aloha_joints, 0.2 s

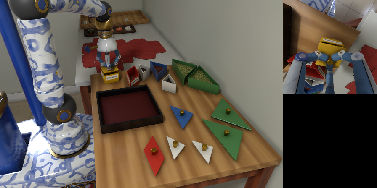R joints -20 -5 31 116 3 68 -33, 261 260 923, 0 0 -100, 13 99 0, 7, tips 0 -12 132, 11 6 132, -10 5 132. Torso joints 364. Base. Camera 208 -649 1384, 18 81 -56, 97 -23 -2
[-0.345, -0.079, 0.536, 2.025, 0.044, 1.179, -0.573, 0.05, 0.000, -0.012, 0.132, 0.011, 0.006, 0.132, -0.010, 0.005, 0.132, 0.364, 0.000, 0.000, 0.000]

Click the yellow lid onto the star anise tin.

[-0.346, -0.074, 0.538, 2.039, 0.041, 1.161, -0.570, 0.04, 0.000, 0.005, 0.118, -0.012, -0.007, 0.109, 0.014, -0.008, 0.109, 0.364, 0.000, 0.000, 0.000]
